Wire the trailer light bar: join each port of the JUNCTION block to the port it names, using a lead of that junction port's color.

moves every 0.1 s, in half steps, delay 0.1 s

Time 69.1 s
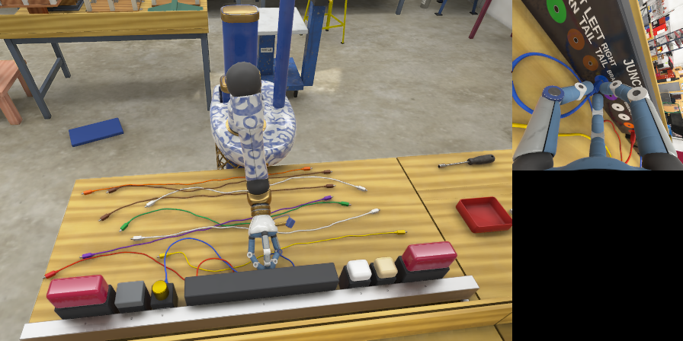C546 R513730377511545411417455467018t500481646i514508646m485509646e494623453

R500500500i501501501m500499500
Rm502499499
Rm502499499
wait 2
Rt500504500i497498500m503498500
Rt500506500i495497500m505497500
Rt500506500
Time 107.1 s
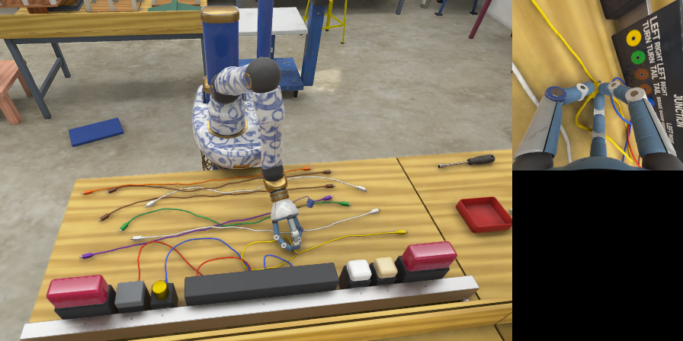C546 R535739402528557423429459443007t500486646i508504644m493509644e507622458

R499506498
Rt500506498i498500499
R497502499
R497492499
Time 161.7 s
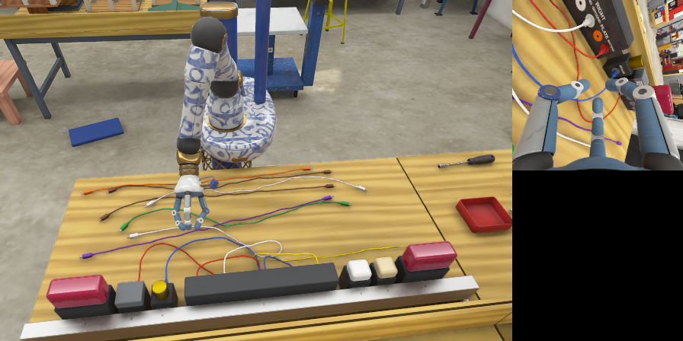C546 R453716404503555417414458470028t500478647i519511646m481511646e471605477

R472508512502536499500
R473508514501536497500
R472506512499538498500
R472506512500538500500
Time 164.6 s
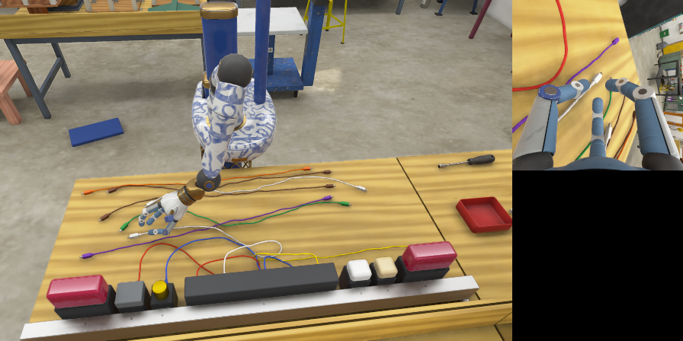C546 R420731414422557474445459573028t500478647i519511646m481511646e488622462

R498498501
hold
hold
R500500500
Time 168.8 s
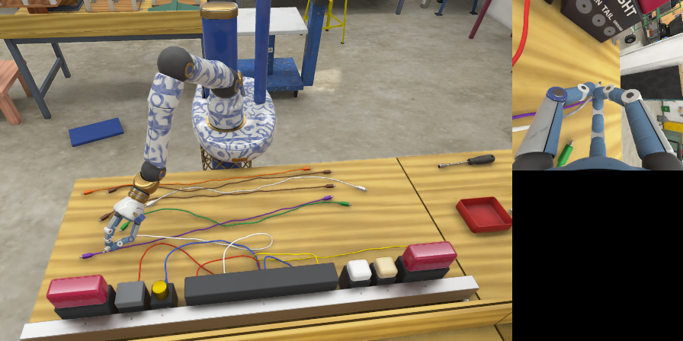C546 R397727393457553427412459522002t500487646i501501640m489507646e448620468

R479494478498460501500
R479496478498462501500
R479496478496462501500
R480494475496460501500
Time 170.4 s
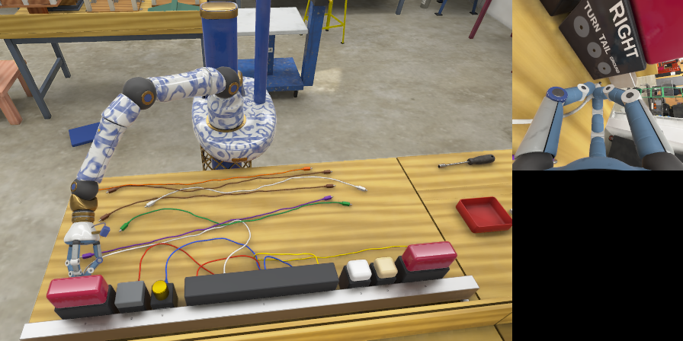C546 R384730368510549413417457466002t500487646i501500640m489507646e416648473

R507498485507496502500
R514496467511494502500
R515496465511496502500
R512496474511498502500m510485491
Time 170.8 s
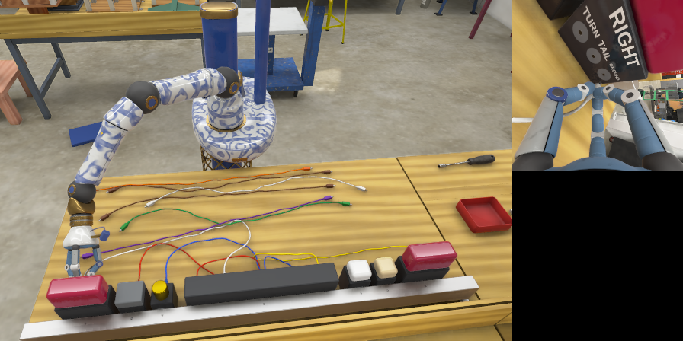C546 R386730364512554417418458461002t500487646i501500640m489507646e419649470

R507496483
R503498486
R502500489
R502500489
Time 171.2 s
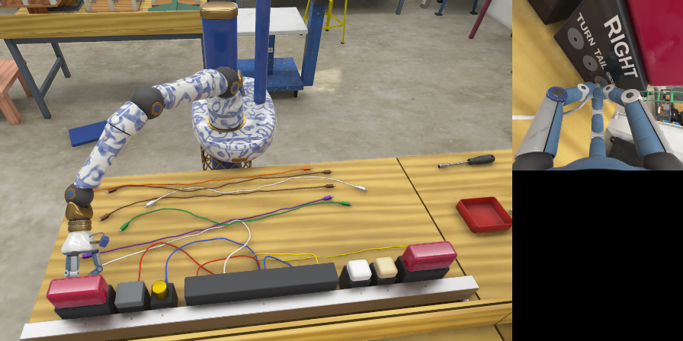C546 R387730360512557419419459459002t500487646i501500640m488506646e423651466

R503500490
R504500488
hold
R503502490
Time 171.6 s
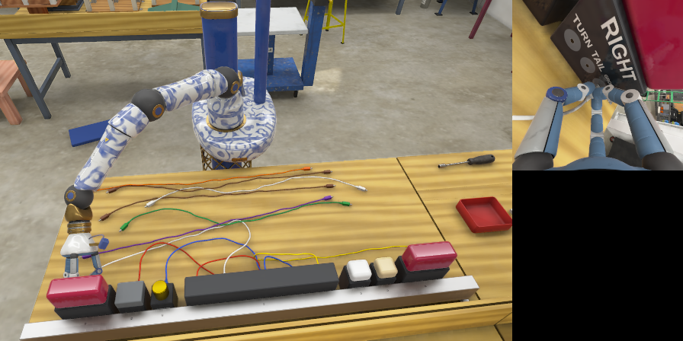C546 R388730359512558419419459459002t500487646i500500639m487505645e424652465

hold
R504502492
hold
hold
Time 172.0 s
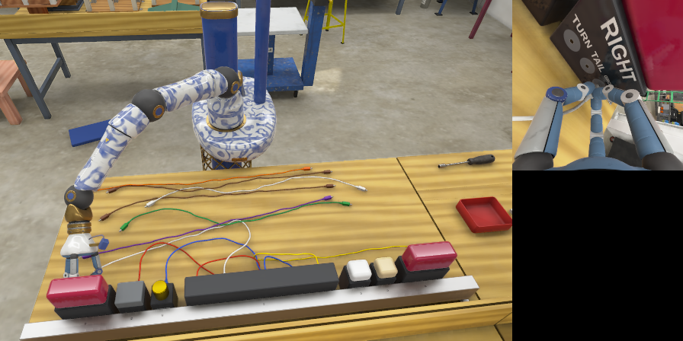C546 R388730359512558419419459459002t500487646i500500639m487505645e424653465

R504502492t500512494i499498499m512487492
R503502490
hold
hold
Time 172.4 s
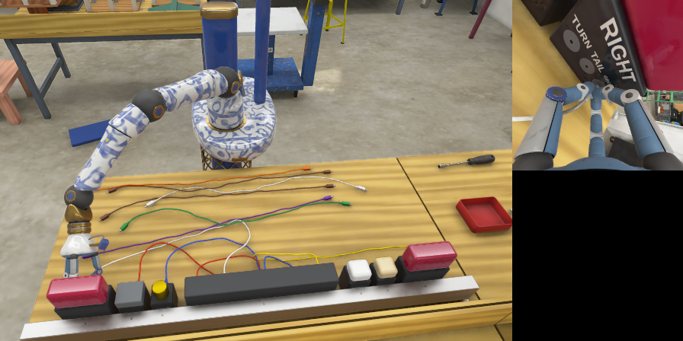C546 R388730358512558419419459459003t500486646i500499639m487504645e424653465

hold
R503502497t500506498i500499500m506494497
R500500500t500501500i499500500m501500500
R500500500t500499500i501501500m499500500
Rt500499499i502501500m499500499
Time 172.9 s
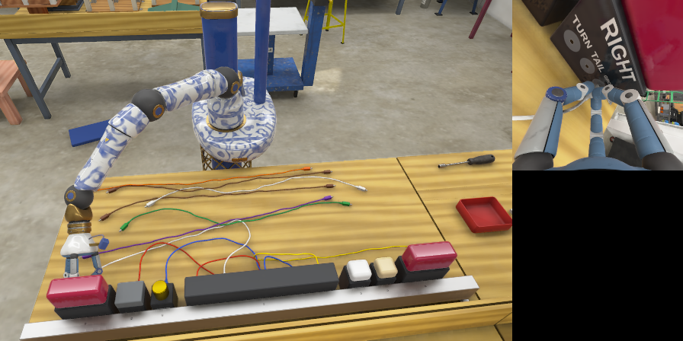C546 R388729359512558419419459459004t500485647i500499639m486505646e424652465

Rt500498499i503502500m498500499
R501502502500502500500
R497508516500504500500t500498500m499500500
R496514529500504500500t500501501i509505508m499504502
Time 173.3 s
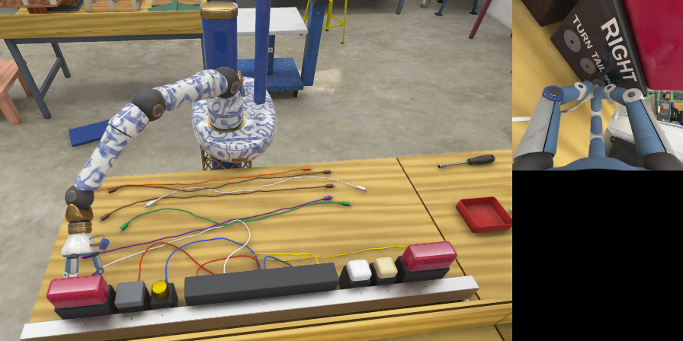C546 R388730359511557419418459459008t500483646i502501639m484506645e424652465

R495508521t500504501i507504508
Ri509506506m499503501
Rt500501500i502502501m501500500
Rt500512494i486492491m516491492
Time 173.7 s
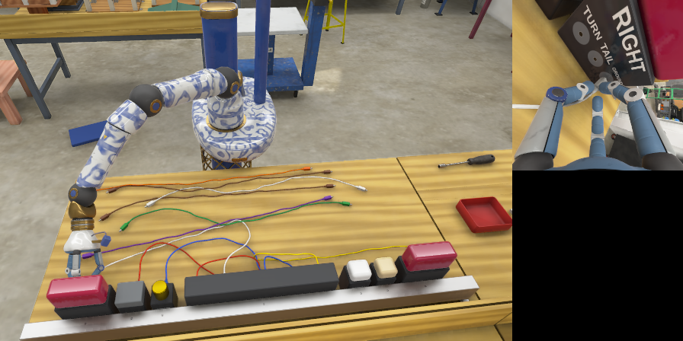C546 R387732363510557419418459461014t500485647i511506647m484509647e422649467

R500498500t500522487i472484479m529484481
Rt500528481i467481470m534480471
R501498497t500518488i477486481m523487482
R502496493t500514491i481488485m520490485
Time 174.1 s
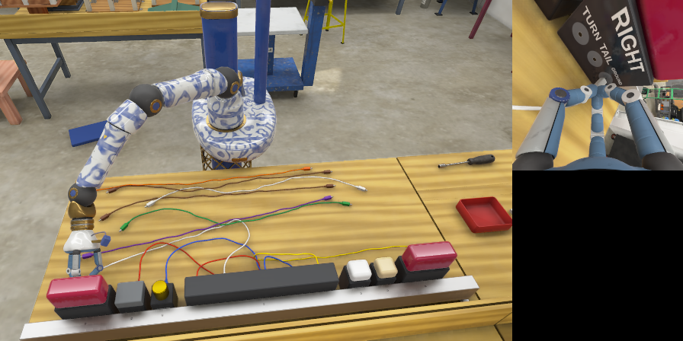C546 R387731363510557419418459461000t500493643i503502642m492503643e422649467

R506496487
R510496481t500517489i478487482m523488482
R511498479t500502499i497498499m505499498
R511500477t500512493i485491489m518492489
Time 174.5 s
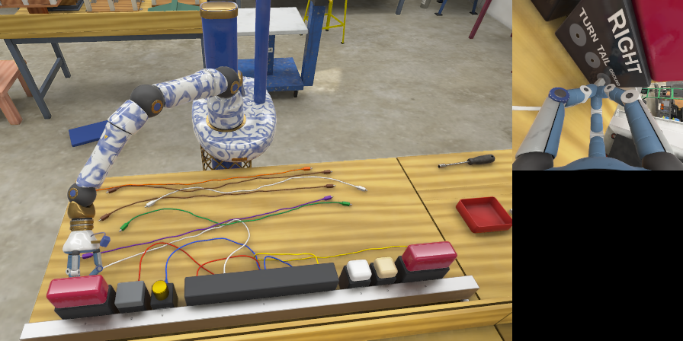C546 R387730362510558419418459461000t500492644i502502642m491503643e423650466

Rt500517489i480488483m523489483
Rt500514492i484490487m519491487
Rt500510495i490493492m515494492
Rt500506498i495496497m510497496
Rt500502500i501499500m505500499
Rt500501500m503501499
R510502481i500499500m504501499
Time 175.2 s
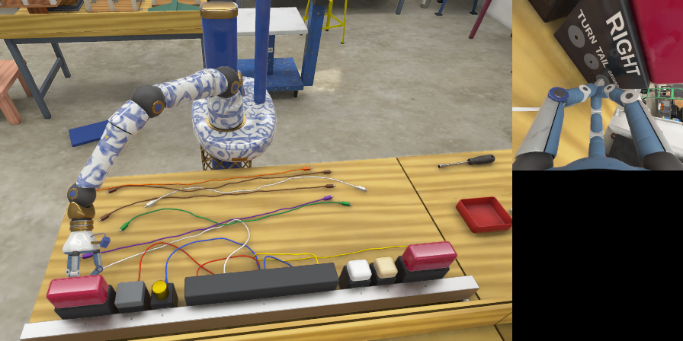C546 R387730361510558419418459461000t500491644i503503643m490503644e424650466

R510500481
R510498481
hold
R510500481
hold
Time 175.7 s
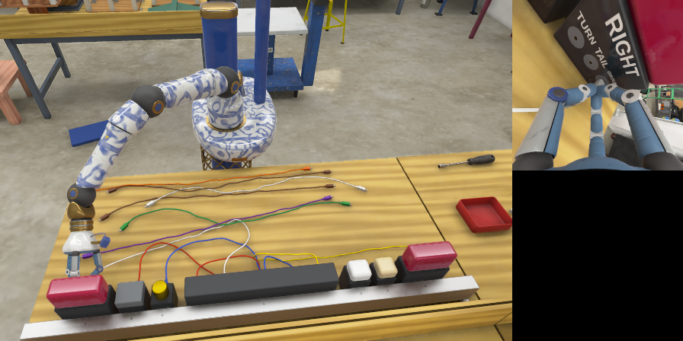C546 R387730361510558419418459460001t500490644i504503644m490503644e424650466

hold
R510498481
R510496480
hold
hold
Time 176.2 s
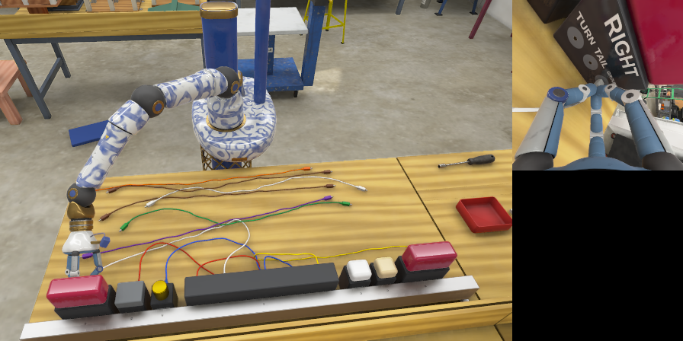C546 R387730361510559419418459460001t500490644i504503644m489503644e424650466

hold
R510498480
R509498478
hold
hold
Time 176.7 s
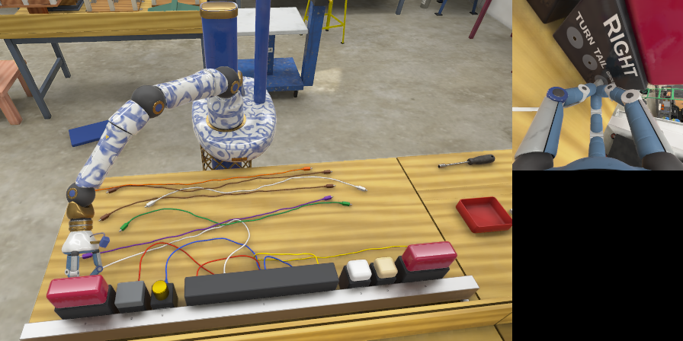C546 R387730361510559420418459460001t500489644i504503644m489503644e424650465

hold
R505500490t500501500i500499499m504501499
R500500500t500498501i505502501m500503501
R500500500t500494502i510505502m496505502
R502500499t500492502i511506503m494505502
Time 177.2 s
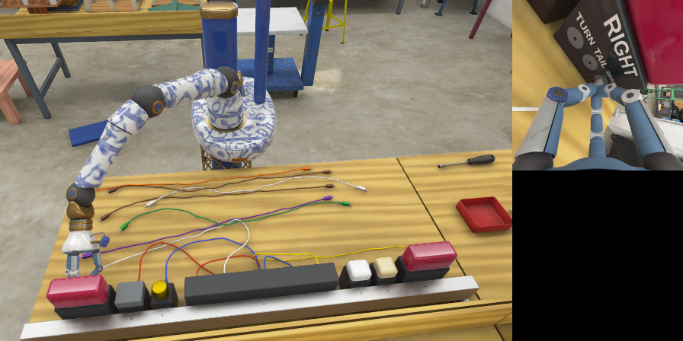C546 R387730361510558419418459460002t500490644i505503644m490504644e424649466

Rt500492502m494505502
R500502500m495504502
R499508504t500499501m498502501
R501514508t500503500i498498500m502499500
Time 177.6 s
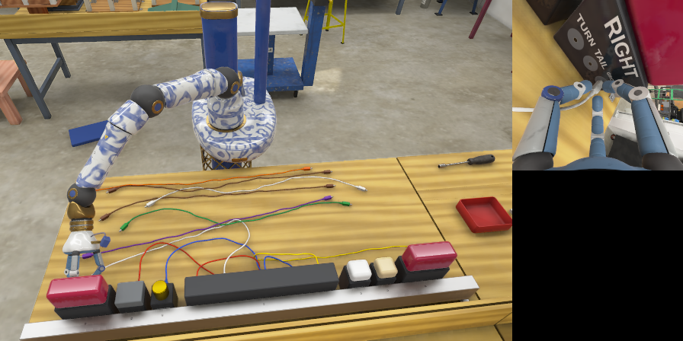C546 R388730361510558419418459460020t500481646i515509646m484509647e424649466

R500510506t500505500i496497500m505497500
Rt500506500
Rt500505500i495498500m505497500
Rt500505500i495498500m505497500
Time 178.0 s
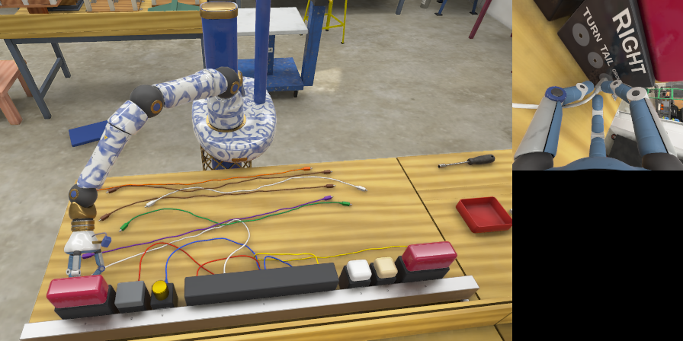C546 R387732362510557419418459461013t500486647i512507647m487508647e423650467

Rt500505500i497499500m505497500
R500498500t500505500i500500499m505497500
R499496498t500507497i491494495m509495495
R500496494t500518489i477486484m523487483
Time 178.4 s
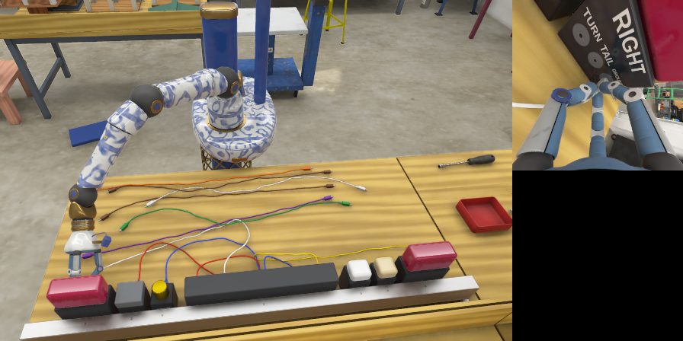C546 R387731362510557419418459461006t500489648i510506647m490506648e423650467

R503496486t500527481i467481473m533481471
R508498482t500530478i464480467m536479465
R510500480
R511504479t500528480i468481469
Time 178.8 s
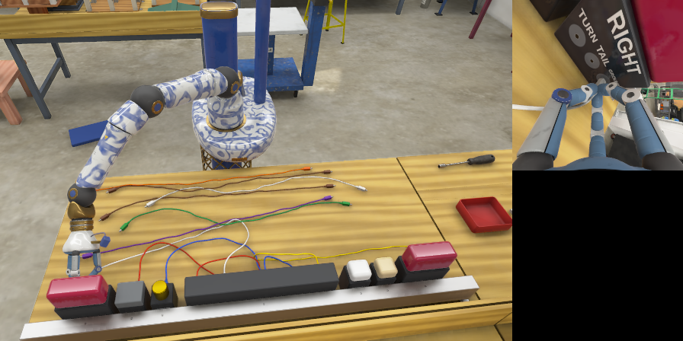C546 R387730361510557419418459461001t500493646i505503645m489505648e423650466

hold
hold
hold
R511504479
hold
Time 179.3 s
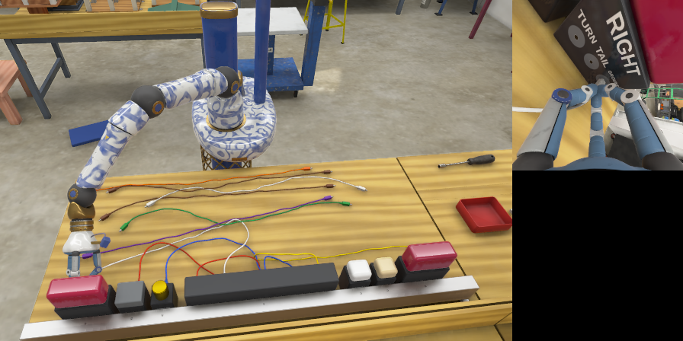C546 R387730361510558419418459461000t500493645i504503644m489504648e424650466

R513504476
hold
hold
hold
R514502474
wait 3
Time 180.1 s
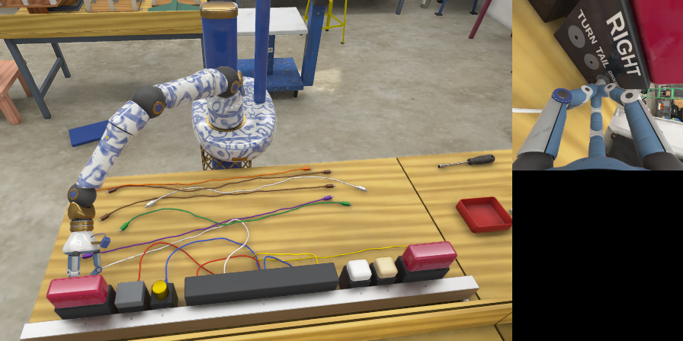C546 R387730361510558419418459461000t500493646i504503644m488504648e424650465

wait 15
R508502487t500524483i473484475m536482469
R502502499t500510492i488493489m521491484
R500502506t500492500i508504500m500503496
R502498510t500485502i515508503m492507499
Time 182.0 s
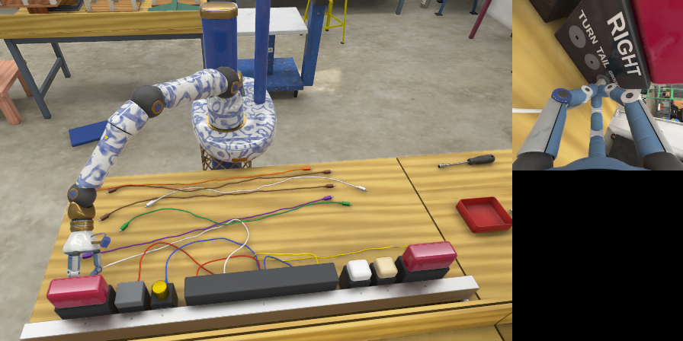C546 R387730361510558419418459460000t500493645i504503644m489504648e424650466

R501482521499502498500t500483503i518509504m490507500
R499464532497504499500t500489502i512507503m491506501e489450529
R502470533491514499500t500497500i505503501m496502500e483446540
R506484530485526499500m499500500e483454540
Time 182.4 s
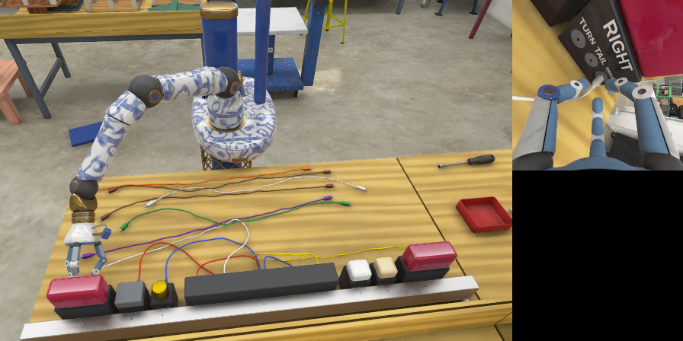C546 R387726366508556417416458464030t500476647i520511647m480512646e422643469

R512492528483530500500i499500500m501499500e494462530
R512496528485532499500t500501500e513466508
R510496526485532501500
R510498526486534503500
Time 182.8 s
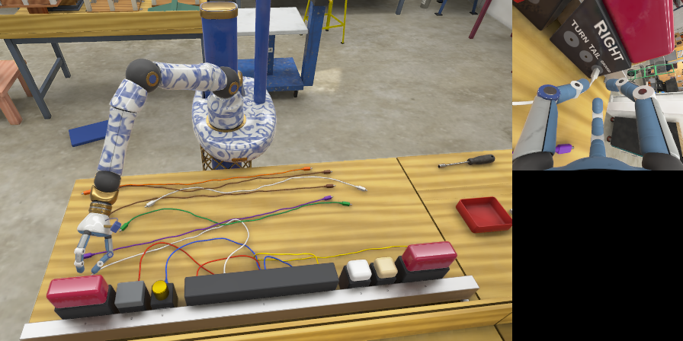C546 R389723372488545412411456490029t500477647i519512647m480511646e422634475

R510496526486536503500
R510496526489536504500
R510498526492538503500
R511500526494538502500
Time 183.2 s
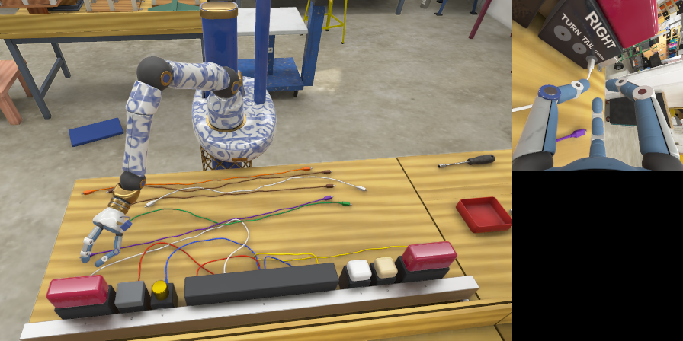C546 R390723380460537416414454520028t500478647i519512647m481511646e434629469

R511500526498538501500
R511500524500538500500
R510500522503538497500
R509500520504538494500
